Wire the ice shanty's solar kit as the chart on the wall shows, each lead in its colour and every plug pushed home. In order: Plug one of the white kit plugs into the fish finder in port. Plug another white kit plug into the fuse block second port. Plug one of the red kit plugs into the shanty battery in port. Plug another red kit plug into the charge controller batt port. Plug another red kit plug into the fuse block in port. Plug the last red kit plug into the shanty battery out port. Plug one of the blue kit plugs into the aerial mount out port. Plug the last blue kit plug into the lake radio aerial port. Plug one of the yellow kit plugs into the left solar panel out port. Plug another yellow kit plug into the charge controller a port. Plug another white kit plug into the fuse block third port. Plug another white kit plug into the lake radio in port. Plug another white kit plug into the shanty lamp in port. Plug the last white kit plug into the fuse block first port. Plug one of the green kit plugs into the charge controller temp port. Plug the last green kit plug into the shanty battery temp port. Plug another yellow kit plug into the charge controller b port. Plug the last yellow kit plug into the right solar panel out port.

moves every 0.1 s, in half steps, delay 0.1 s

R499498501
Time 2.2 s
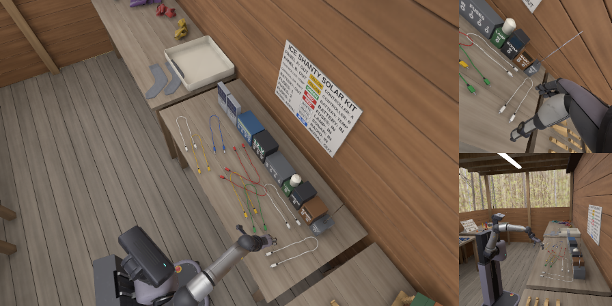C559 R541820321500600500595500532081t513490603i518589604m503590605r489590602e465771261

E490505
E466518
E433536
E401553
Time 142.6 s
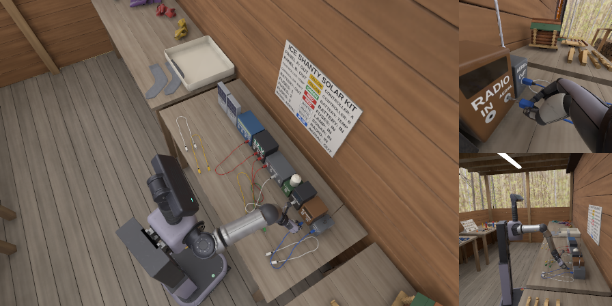C559 R600872357560572533548500412003t514528604i513549605m505538553r492536546e542775339

R506498505
R511496508
R517496511
R520498513
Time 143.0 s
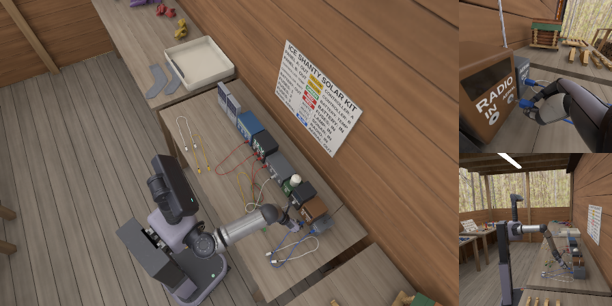C559 R602872358560572533548500412003t514528604i513549605m505538553r492536546e542776339

R521498516
R521496516t502513496i503485494
R518498514t502516494i503482492
R517496516t503519493i504480491
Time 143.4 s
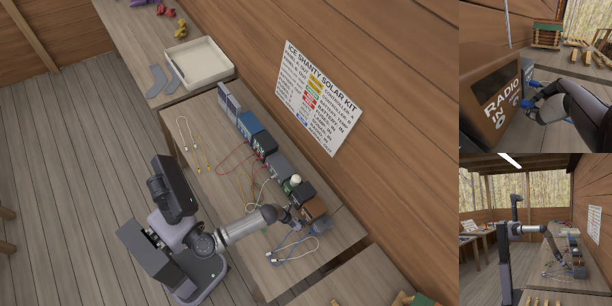C559 R605872360560573533548500412003t512528604i513549605m505538553r492536546e542777340

R518496518t505522491i505478489
R518498521t506524490i505476488
R517498520t506525489i505475487
R514498516
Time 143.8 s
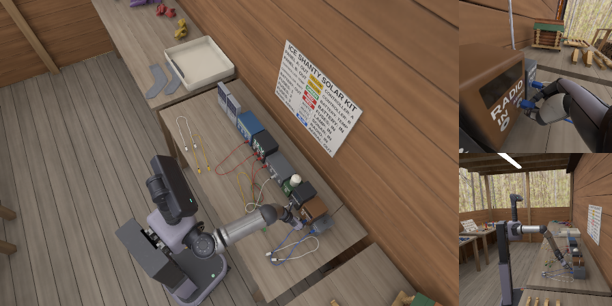C559 R606872361560573533548500412002t511529604i513549605m505538553r492536546e542778340

R513498514t506525489
hold
hold
hold
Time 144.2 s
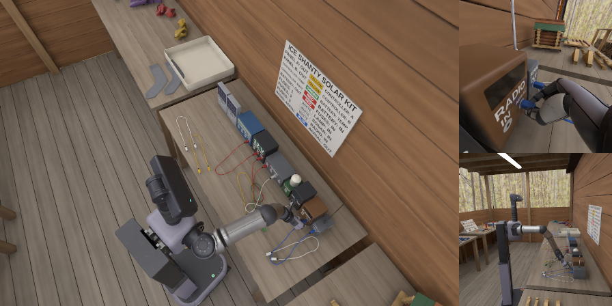C559 R607872361560573533548500412002t511529603i513549605m505538553r492536546e542779340

hold
R505498507
R500498504
R496498500
R494498499t506519492i504480491
R494498499t501507498i501493498
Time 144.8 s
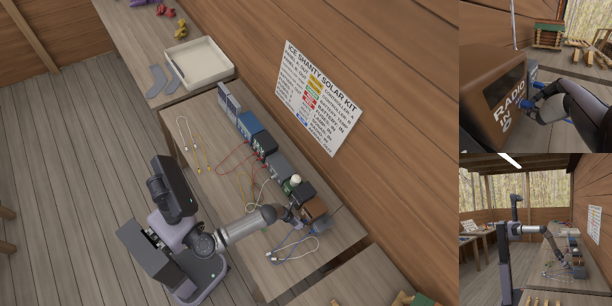C559 R607872361560573533548500412002t512529604i513549605m505538553r492536546e542779340

Rt499499500i500501500
Rt499498500i500502500
Rt499497500i500503500
Rt499496500i500503500
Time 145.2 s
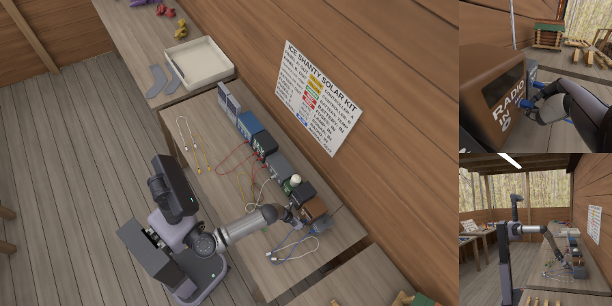C559 R607872361560572533548500412006t512526604i513552605m505538553r492536546e542778340

Rt500496500i500504500m500498503r500499504
Rm500499503r500499505
Rm500500505r500500505
Rm500500503r500499505
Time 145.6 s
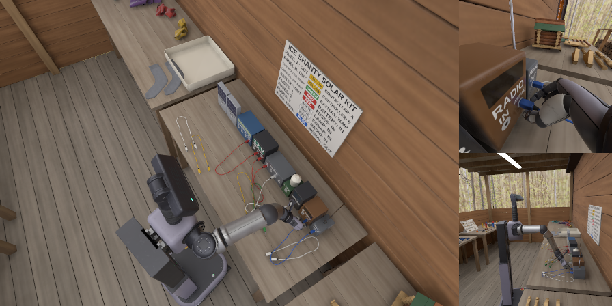C559 R606872361560572533548500412011t512523604i513555605m505537555r492535549e542778340

Rm500498504
Rt501500501m500499504r500499503
R497496501m500499503
hold
R496492500t500498500i499502500m500501501
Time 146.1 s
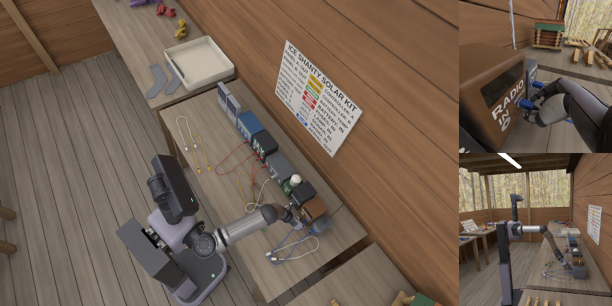C559 R606872361560572533548500412011t512522605i513556605m505535561r492534555e542778340

R484474492m500501501
R466452487
R433444494500508500500
R401448509500516500500
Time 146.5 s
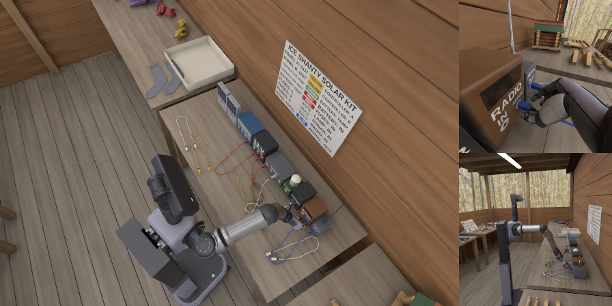C559 R605869360560572534548500412014t512521605i512558606m505536562r492534555e542774339

R371466531500528500500
R350482550498542499500
R341494561498560499500
R338500564498578499500
